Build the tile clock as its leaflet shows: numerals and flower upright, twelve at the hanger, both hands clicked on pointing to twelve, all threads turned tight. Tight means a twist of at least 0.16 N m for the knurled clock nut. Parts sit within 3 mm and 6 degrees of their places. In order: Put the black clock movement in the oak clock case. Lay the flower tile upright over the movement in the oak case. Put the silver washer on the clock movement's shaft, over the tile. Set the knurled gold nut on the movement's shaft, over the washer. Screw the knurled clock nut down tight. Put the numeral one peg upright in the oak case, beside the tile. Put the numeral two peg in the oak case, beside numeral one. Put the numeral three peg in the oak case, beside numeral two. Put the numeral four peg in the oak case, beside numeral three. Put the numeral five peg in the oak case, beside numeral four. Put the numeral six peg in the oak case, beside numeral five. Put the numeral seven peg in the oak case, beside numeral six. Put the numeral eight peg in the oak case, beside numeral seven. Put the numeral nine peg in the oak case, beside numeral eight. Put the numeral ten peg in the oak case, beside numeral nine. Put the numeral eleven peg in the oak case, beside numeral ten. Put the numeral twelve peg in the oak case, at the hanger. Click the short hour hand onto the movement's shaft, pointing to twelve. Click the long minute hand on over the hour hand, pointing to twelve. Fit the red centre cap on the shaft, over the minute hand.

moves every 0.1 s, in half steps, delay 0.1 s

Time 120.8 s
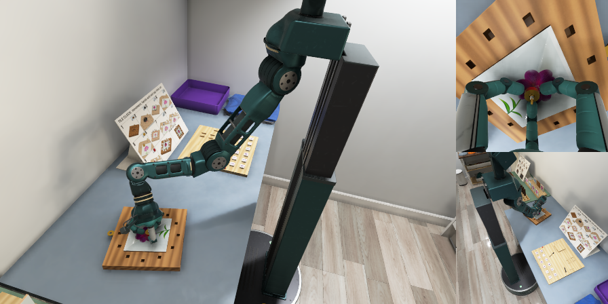C537 R450709398499600500435500576030t500477636i520512636m480512637e499643435

R500498500500430498500
R500498500500458498500
hold
hold
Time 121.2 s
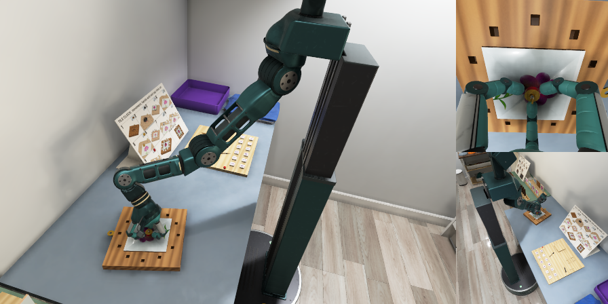C537 R450709398500600499409501542030t500477636i520512636m480512637e493637432

hold
Rt500506500i496498500m504497500
hold
Rt500505500i496497500m505497500
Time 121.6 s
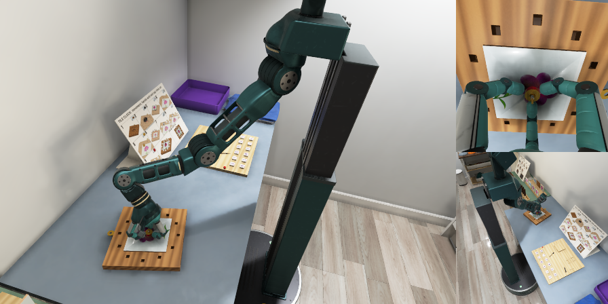C537 R450709398500600499410501543025t500480636i518511637m482511637e493637432

R500500500500506502500t500499500i498499500m505497500
R500500500500530502500t500501499i497498498m503498498
R500502500500556500500t500504497i494497496m506497495
R500502500500580500500t500507496i492495494m508495493
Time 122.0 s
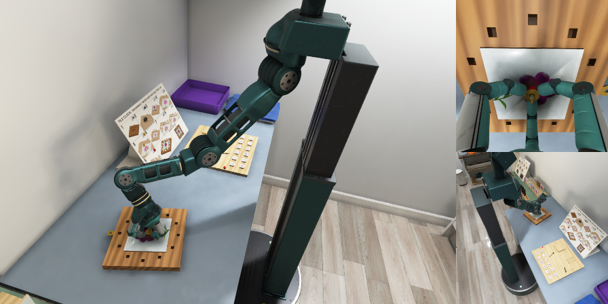C537 R450708398499600500417500556021t500481636i516509637m484509637e497641434

R500500500500594500500t500504498i495497497m505497496
R500500498500598500500i495497497m505497496
R500500500500600500500t500505497m506496495
R500500500500600500500i494496496m507495495
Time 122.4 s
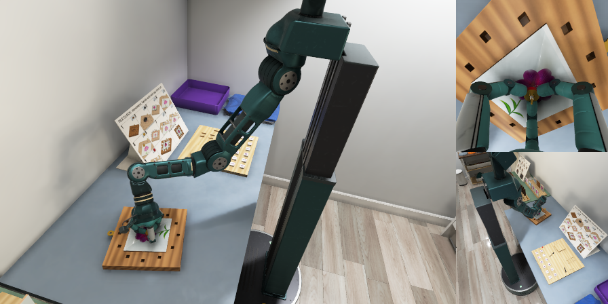C537 R450709398500600501473499596019t500482636i515509636m484509636e508650439

R500500500500598502500i494496496m507495495
R500498500500598502500i494496496
R500498500500598502500i494496496m507495495
R500500498500586502500
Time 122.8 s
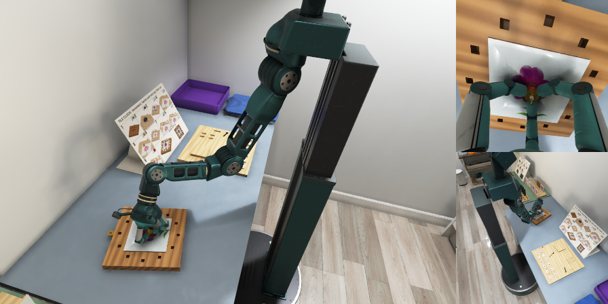C537 R450709398500600501546499589019t500482636i515509636m485509636e519655441

R500498498498570500500
R498498498498542500500
hold
hold
